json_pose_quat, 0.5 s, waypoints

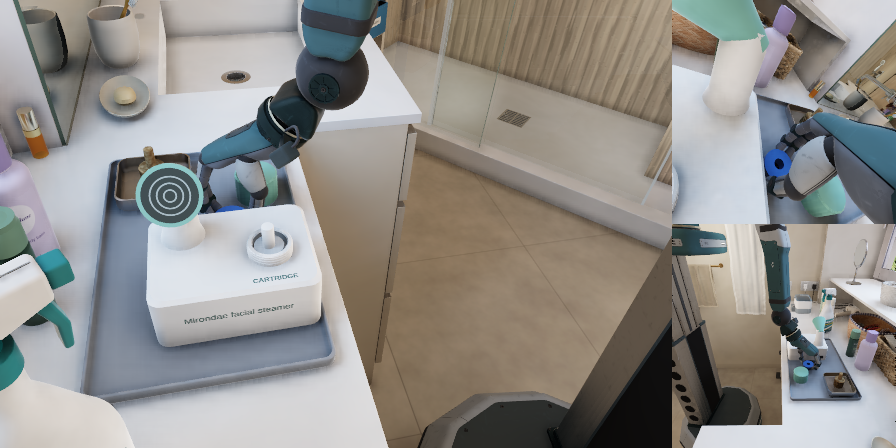R 574 -133 878, 7 13 -99, 88 -47 0, 38, tips 15 20 124, 24 73 125, 6 73 125. Base. Camera 498 416 1344, -8 -75 -66, -100 7 4
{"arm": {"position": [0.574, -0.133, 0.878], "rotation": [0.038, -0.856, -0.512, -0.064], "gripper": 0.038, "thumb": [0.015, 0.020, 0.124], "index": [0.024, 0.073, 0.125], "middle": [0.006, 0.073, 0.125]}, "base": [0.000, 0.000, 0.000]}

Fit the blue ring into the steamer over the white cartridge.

{"arm": {"position": [0.563, -0.110, 0.966], "rotation": [0.039, -0.845, -0.530, -0.064], "gripper": 0.023, "thumb": [0.016, 0.034, 0.121], "index": [0.023, 0.064, 0.124], "middle": [0.006, 0.066, 0.123]}}
